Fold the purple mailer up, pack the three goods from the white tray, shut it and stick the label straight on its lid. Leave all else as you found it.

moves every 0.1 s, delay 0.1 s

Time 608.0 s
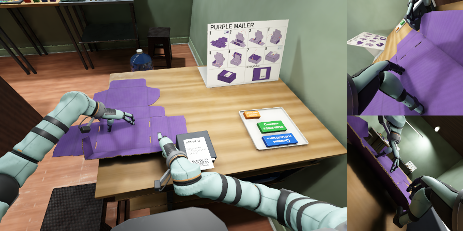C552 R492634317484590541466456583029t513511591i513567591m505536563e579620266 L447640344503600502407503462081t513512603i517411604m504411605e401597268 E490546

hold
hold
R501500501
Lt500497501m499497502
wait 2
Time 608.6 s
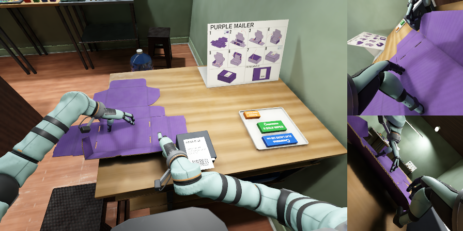C552 R492634317484590541466456583029t513511591i513567591m505536563e580620266 L447640344503600502407503462081t513512603i517411604m504411605e401597268 E490546

R501500500
R501500501
R501493508499498500500
R500486516498495500500
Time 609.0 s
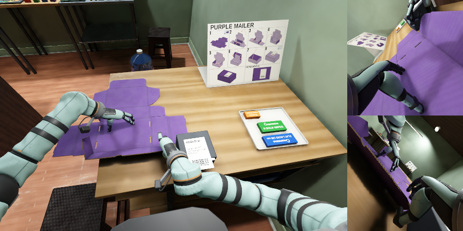C552 R493635317484590541466456583029t513511591i513567591m505536563e580620266 L447639344503600502407504462081t513511603i517411604m503411606e401597268 E490546

R496484518498491499500 Lm500497500
R492484518499488499500t500501500
R487485516499485500500e507477536
R483487513498482500500
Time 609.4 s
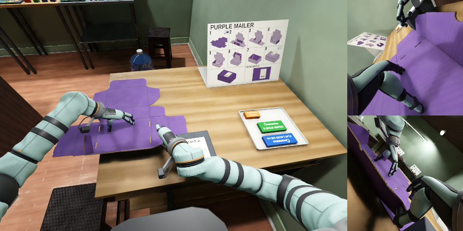C552 R490628324480591536455458579029t513510591i513567591m505536563e581615276 L447639344503600502407504462081t513511603i517411604m504411605e401597268 E490546

R480489510498480499500 Lm499496501
R477491508498481499500
R476494504498485499500t500501499 Lt500497501
R476496501498489498500
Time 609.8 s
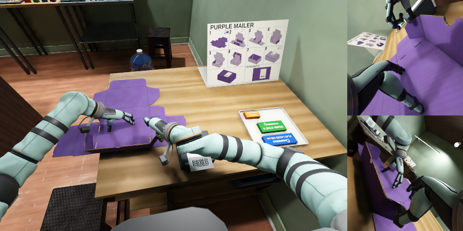C552 R481624328472592527434461564028t512511591i513567591m505536563e582604292 L447639344503600502407503462081t513511603i517411604m504411605e401597268 E490546

R476498498498492498500t501501499
R477501496498494499500
R479504492499495499500t502500500 Lm499496500
R482506490499496499500
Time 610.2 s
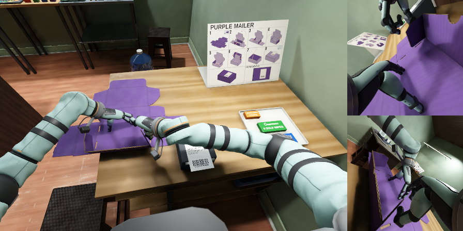C552 R471624328472594521425465556027t512512590i513567591m505536563e574600298 L447639344503600502407504462081t513510603i517411604m504411606e401597268 E490546

R485508488
R489508487 Lm499496500
R493506489e493506496
R497504492t501499500
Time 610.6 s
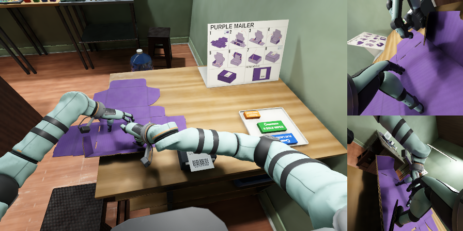C552 R464628322472594519422466553028t513512590i513567591m505536563e568603297 L447639344503600502407503462081t513510603i517411604m504410605e401597268 E490546

hold
R500500499 Lt500498501
hold
R501499501
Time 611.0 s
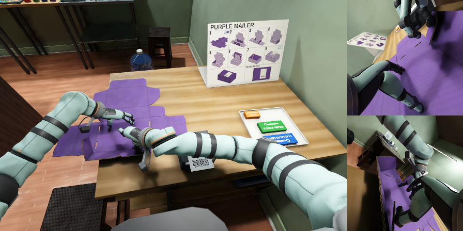C552 R462629320472594519423466553028t513511590i513567591m505536563e567603296 L447639344503600502407503462081t513510603i517411604m504410605e401596268 E490546

hold
R502498502
R505494509 Lm498495500
R510490515 Lt500499500
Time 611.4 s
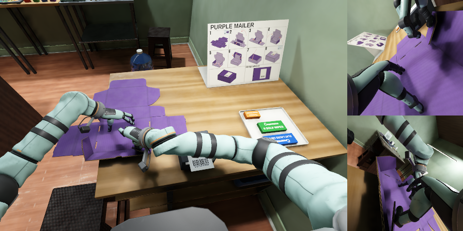C552 R463628320472594519423466553028t513511590i513567591m505536563e567603297 L447639344503600502407503462081t513510603i517411604m504410605e401597268 E490546

R515490516500501500500
R520491514501502501500t499500500
R524492511501504502500
R526495507501507502500
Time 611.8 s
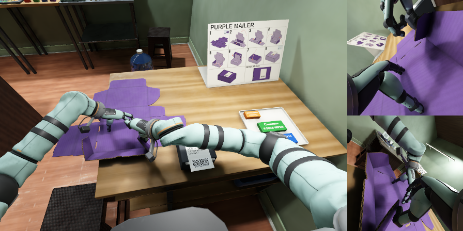C552 R469624327472594520424465554028t514511591i513567591m505536563e573599299 L447639344503600502407503462081t513511603i517411604m504410605e402596268 E490546

R527499503502509502500
R526498501502510502500
R520481503e514494499
R513466510499500500500 Lt501498501
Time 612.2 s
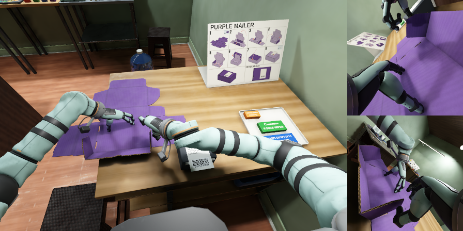C552 R480623328471592526432461563028t513511590i513567591m505536563e582602293 L447639344503600502407503462081t513511603i517411604m503410605e401596268 E490546

R508478526496493498500 Lm499496500
R507498542494488497500
R507509549493487497500
R507513549493487498500 Lm499497501
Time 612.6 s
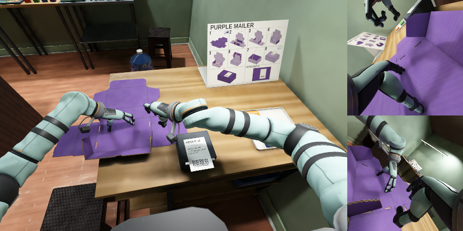C552 R484615339472594519426466558028t513511590i513567591m505536563e586589302 L447640344503600502407503463081t513511603i517411604m503409605e401597268 E490546

R507513549493487498500e487464522 Lt501497501
R507514550494488498500e476478518 Lt501496501
R505520544495490498500e468502510 Lm499498501
R504528534495491499500e462518503 Lt500496501
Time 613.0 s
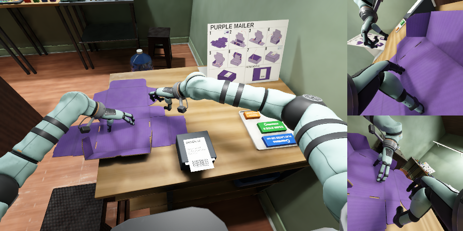C552 R488622360473596503415475546028t513511590i513567591m505536563e580575311 L447640344503600502407503462081t513511603i517411604m503409605e401597268 E490546

R503533519497494499500
R502531506
R501519500 Lt500495501m499499501
R500506499500500500500
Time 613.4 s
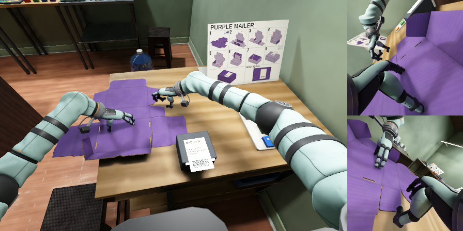C552 R489635370475597496411478539028t513511590i513567591m505536563e568582311 L447640344503600502407503462081t513511603i517411604m503409605e401597268 E490546

R500501499 Lt501494501
hold
Lm499500501
Lt501494501
Lt500496500m499501501
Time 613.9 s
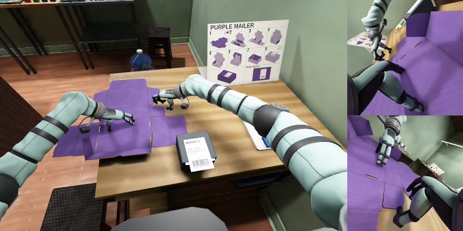C552 R489637370475597497411478539028t513511590i513567591m505536563e567583311 L447640344502600502407503463081t513509603i517411604m503408605e401596268 E490546

Lm499502501
Lt500497500
Lm499502501
Lm499502501
hold
Lm499502501
hold
Lm499503501
hold
hold
Lm500503502
hold
Lm500504502
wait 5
Lm500505502
hold
hold
hold
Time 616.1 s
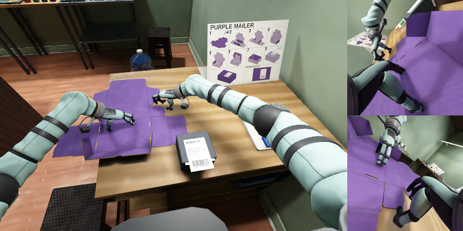C552 R489637370475597497411478539028t513511590i513567591m505536563e567583310 L447640344502600502407503462081t513510602i517411604m503410605e401596268 E490546

hold
Lm499505503
Lm499506503
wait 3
R500505501
R500510501 Lm500505501
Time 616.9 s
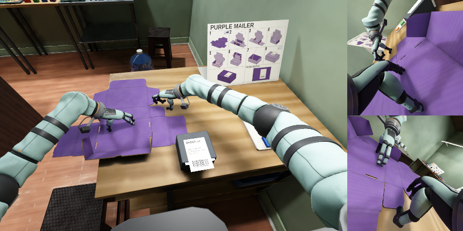C552 R489637370475597497411478539028t513511590i513567591m505536563e567583311 L447639344503600502407503463081t513509603i517411604m503410606e401597268 E490546

R500511500
R500509500
R498505500
R496502500
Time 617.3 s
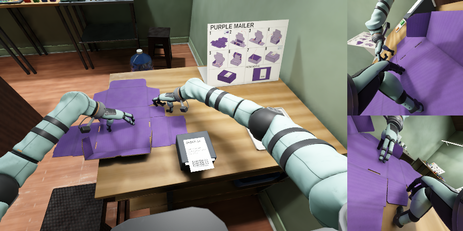C552 R488642370475597496411478539028t513511590i513567591m505536563e564586309 L447640344503600502407503462081t513509603i517411604m503410605e401596268 E490546

R495501499
R494501499
R495501499
hold
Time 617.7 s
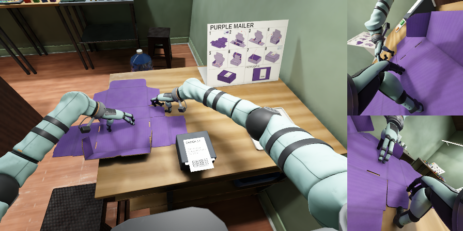C552 R486642370475597496410478539029t512510591i513567591m505536563e562586310 L447640344502600502407503462081t513509603i517411604m503410605e401596268 E490546

Rt501501500 L499508499
Lm500505502
hold
Rt502502500
hold
Lm501505502
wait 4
Rt501503499
hold
Rt502503499
hold
Lm500504501
R496501499
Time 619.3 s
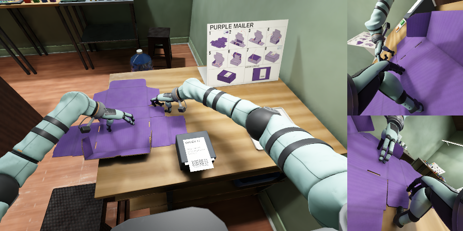C552 R486642370475597496410478539028t513511590i513567591m505536563e562586310 L447640344502600502407503462081t513509603i517411604m503411605e401597268 E490546

hold
Lm501504502
hold
Rt502502499
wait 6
Rt503502499 Lm500503502
hold
hold
R496499499
R496496499
R495494499t503501500
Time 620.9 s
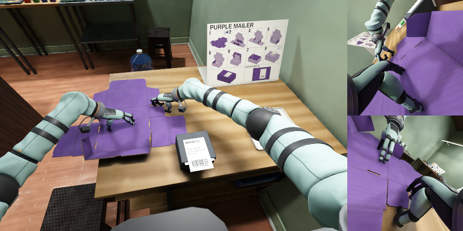C552 R486642370475597496410478539028t513511590i513567591m505536563e562586310 L447640344503600502407503462081t513509603i517411604m503411605e401596268 E490546

R495493499
R495491499
R494488499t503502499
R492487498t502502499
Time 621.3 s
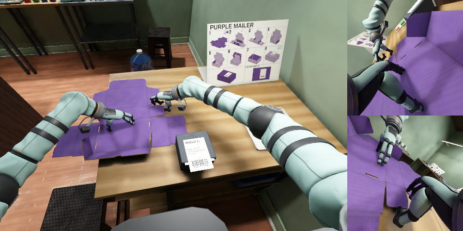C552 R486639370475597496410478539029t513511591i513567591m505536563e563585310 L447640344503600502407503462081t513509603i517411604m504411605e401597268 E490546

R491487498
R490487498t503502499
R489488498501500501500t503502499
R488489498502500501500
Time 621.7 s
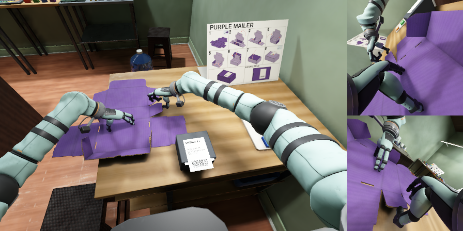C552 R484633369475597497410478539028t513511590i513567591m505536563e564582312 L447640344502600502407503462081t513509603i517411604m503411605e401597268 E490546

R487490498502500501500
R486492498502501500500
R486493497502501500500e496493504
R483494497502500501500 Lm501502502
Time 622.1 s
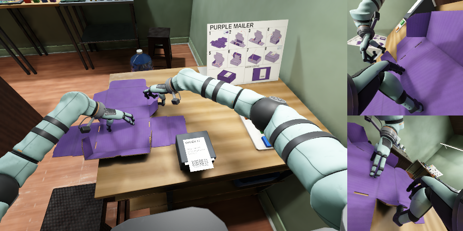C552 R479628369475597500411476538027t514513590i513567591m505536563e564579313 L447640344502600502407503462081t513509603i517411604m503410605e401597268 E490546

R480494497503500501500t501499500
R477496496503500501500
R476499496503500501500t500498500
R477503497503500501500t500497500
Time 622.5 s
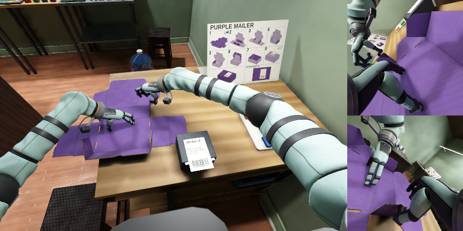C552 R471625368474596504411474537026t514514590i513567591m505536563e560576314 L447639344503600502407503462081t513509603i517411604m504410606e401596268 E490546

R479508497504500501500
R481511498504500501500t500497500 Lm500503501
R483512499503500501500t499498500
R485513499502501500500 Lm500504501
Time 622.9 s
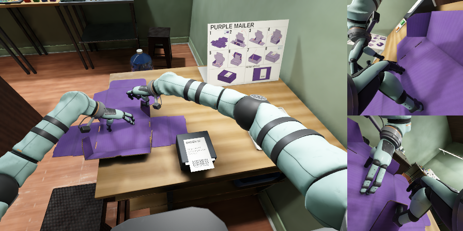C552 R462628367473596508411472535028t514511590i513567591m505536563e553578313 L447639344503600502407503462081t513509603i517411604m504410606e401596268 E490546

R487513499
R489514500
R491515500 Lm500504501
R494513499
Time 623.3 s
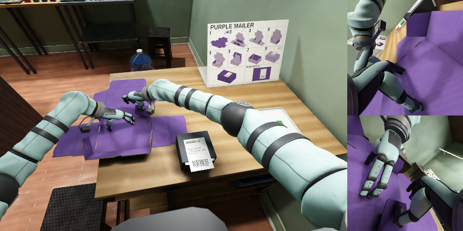C552 R456635367473596510411471536029t513510591i513567591m505536563e544581311 L447639344502600502407503462081t513509603i517411604m504410605e401596268 E490546

R496510499
R498506500
Rt499500500
Rt499501500
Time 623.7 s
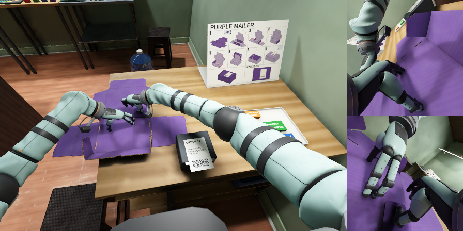C552 R455639367473596510411471536029t513510591i513567591m505536563e539584308 L447640344502600501407502462081t513509603i517411604m504410605e401596268 E490546

hold
Lm500505502
hold
R504492500
R509482501
R516478502e525489511
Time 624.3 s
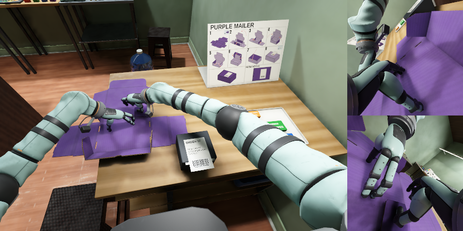C552 R456636367473596510411471536028t512511591i513567591m505536563e541583309 L447639344502600501407502462081t513509603i517411604m504410605e402596268 E490546

R521480503499499500500t501500500e527489510
R524485503497499500500e525493506
R526491503496500500500e522497503
R527497504495500500500e519500501
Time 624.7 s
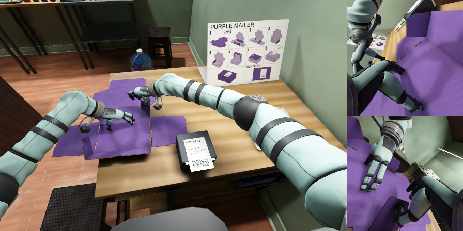C552 R465629368473596508411472536028t513511591i513567591m505536563e552579313 L447639344502600502407503462081t513509603i517411604m504410605e401596268 E490546

R527502504495500500500t500501500i500499500
R525492500497499500500t501507500i501493500
R523475496t501509500 Lm500506502
R527476488500497499500t500506499i501494499m500500499
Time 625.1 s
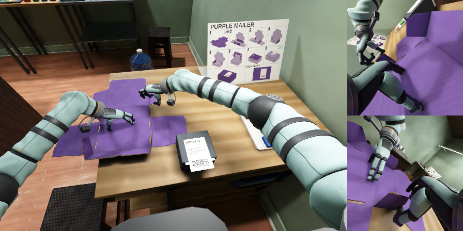C552 R477626368473596503411474537024t513514591i513564592m505536563e562578313 L447639344502600502407503462081t513509603i517411604m504410605e401596268 E490546

R535490479500493499500t500498500i500499500
R539500474499491500500t500499500i500496500
R540503474499491500500
R539506474500491500500t500503500m500500501
